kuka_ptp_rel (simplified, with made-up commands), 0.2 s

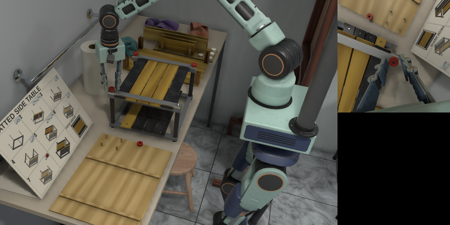R joints 25 54 41 82 -38 58 -105, 609 -1 210, 0 0 -100, 78 63 0, 32. Torso joints 443. Camera 135 1094 1049, 17 -76 -63, -96 -27 7

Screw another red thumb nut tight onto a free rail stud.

PTP_REL {A1 0.19, A2 0.10, A3 0.35, A4 -0.29, A5 -0.21, A6 0.42, A7 -1.53}
